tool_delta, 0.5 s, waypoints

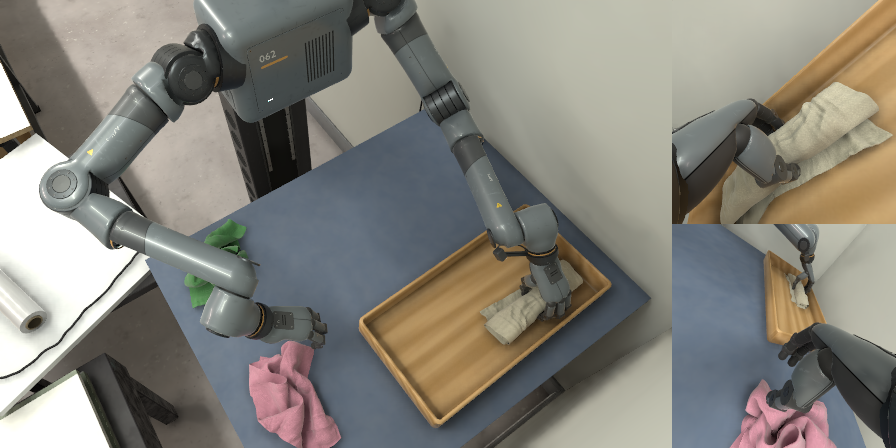R -95 1019 336, 0 100 1, 99 -1 12, 50, tips 17 14 124, 27 80 125, 6 80 124, -16 81 121. L 439 1115 435, 0 100 1, -53 -1 85, 43, tips 17 -18 124, 26 -78 125, 6 -77 125, -15 -76 121. Base. Camera 1938, -1 87 50, 100 1 0

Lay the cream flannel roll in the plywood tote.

R500500500500500500501t500500500i500501500m500500500r500500500 L500500503500500500485t502478495i499514498m500507499r500504499 B500500500
